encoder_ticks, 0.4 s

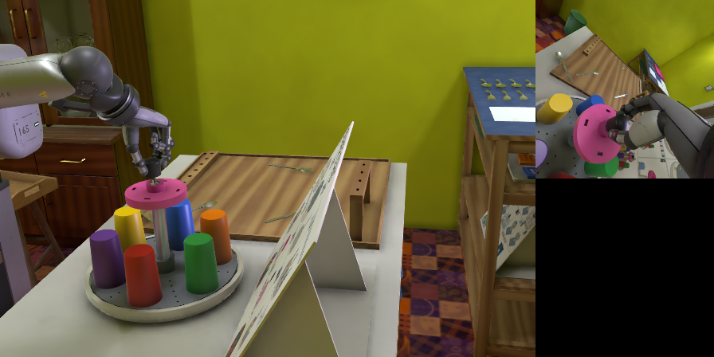R joints 125 67 62 94 -48 -65 -50, 493 -211 1015, 3 5 -100, 37 93 6, 20, tips 14 23 104, 20 56 105, 6 55 105, -9 36 47. Torso joints 724. Base. Camera 897 -1037 1336, -23 90 -37, 97 23 -4
3467,2810,2756,3119,1507,1304,1480,20,14,23,104,20,56,105,6,55,105,-9,36,47,724,0,0,2048

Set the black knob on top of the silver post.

3457,2816,2749,3127,1504,1320,1472,6,15,40,99,19,47,103,5,47,101,-9,36,47,724,0,0,2048
